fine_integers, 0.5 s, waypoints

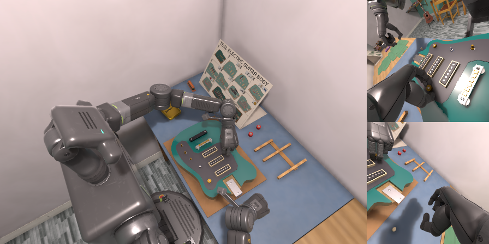R 379 -247 957, 0 0 -100, 100 9 0, 12, tips 18 28 106, 17 66 107, 7 44 74, -10 40 66, -21 39 60. L 470 37 889, 0 1 -100, 47 88 1, 21, tips 15 -29 124, 24 -65 125, 6 -65 125, -10 -40 63, -21 -39 57. Base. Camera 126 -319 1890, 21 50 -84, 86 -51 -9
37929,-24685,95716,-21227,-23116,-25,1224,1750,2775,10621,1737,6622,10737,662,4375,7370,-985,4036,6578,-2101,3904,5979,46956,3680,88927,-7612,-30447,-211,2108,1517,-2883,12378,2371,-6467,12541,648,-6515,12528,-993,-4012,6291,-2144,-3946,5685,0,0,0

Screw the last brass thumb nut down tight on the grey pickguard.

37936,-24738,95717,-21231,-23110,-28,1209,1760,2784,10620,1712,6602,10734,662,4378,7383,-993,4083,6526,-2113,3955,5947,46867,3461,88934,6994,-30625,-80,2128,1486,-2920,12350,2376,-6471,12549,662,-6518,12529,-989,-4043,6575,-2149,-3941,5917,5,-3,1
